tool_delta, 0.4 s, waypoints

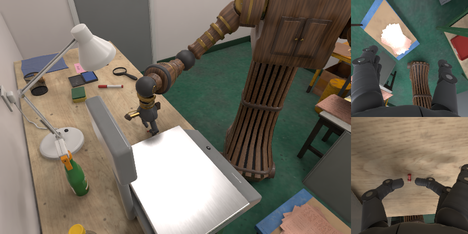R -109 694 687, -3 100 5, -58 -5 81, 22, tips 0 -21 129, 23 103 129, 0 19 130, -23 103 129. L 636 594 341, 0 100 0, -97 0 23, 126, tips 0 76 145, 23 -74 147, 0 -74 147, -23 -74 147. Camera 708, 1 67 74, 100 -1 0

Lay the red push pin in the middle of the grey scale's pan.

R501501518500500500499t500500500i500500500m500500500r500500500 L500500500
